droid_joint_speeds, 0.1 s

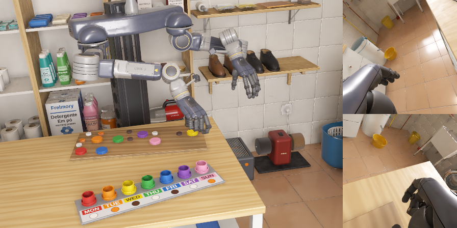R joints 19 96 -100 83 64 -60 63, 584 -13 57, 0 0 -100, 98 21 0, 26, tips 16 18 106, 17 76 107, 6 44 74, -10 40 64, -22 40 58. L joints 71 75 -70 116 61 -85 37, 463 279 112, 0 0 -100, -100 1 0, 96, tips 15 12 123, 21 -106 124, 4 -106 125, -13 -107 122, -28 -104 102. Torso joints 540. Base. Camera 1666 -649 691, -82 41 -40, 47 88 -7

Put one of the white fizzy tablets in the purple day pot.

[-0.15, 0.05, 0.02, 0.60, -0.19, -0.30, 0.60, 0.73, 0.000, 0.000, 0.000, 0.000, 0.000, 0.000, 0.000, 0.000, 0.000, 0.000, 0.000, 0.000, 0.000, 0.000, 0.000, 0.00, 0.00, 0.00, 0.00, 0.00, 0.00, 0.00, 0.00, 0.000, 0.000, 0.000, 0.000, 0.000, 0.000, 0.000, 0.000, 0.000, 0.000, 0.000, 0.000, 0.000, 0.000, 0.000, -0.001, 0.000, 0.000, 0.00]
